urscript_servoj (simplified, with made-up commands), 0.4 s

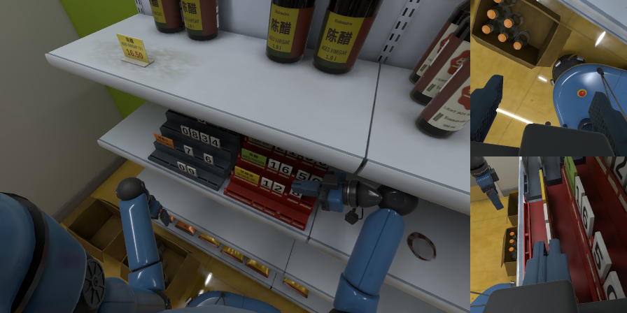R joints 11 6 129 67 -107 -48, 450 -88 1035, 23 85 -47, 97 -26 0, 4. L joints 32 -5 115 0 -110 -28, 349 386 786, 0 0 -100, 7 -100 0, 94. Torso joints 636. Base. Head 13 51. Camera 105 16 1556, 62 14 -77, 22 -98 0
right: servoj([0.1927, 0.0998, 2.2525, 1.1677, -1.8620, -0.8324])
right: rq_move(245)
left: servoj([0.5666, -0.0810, 2.0012, 0.0050, -1.9209, -0.4965])
left: rq_move(0)
set_torso([0.636])
set_base([0.000, 0.000, 0.0000])
set_head([0.2208, 0.8864])

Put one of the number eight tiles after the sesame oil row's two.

right: servoj([0.1914, 0.0950, 2.2451, 1.1627, -1.8552, -0.8436])
right: rq_move(255)
set_base([0.000, 0.000, 0.0004])
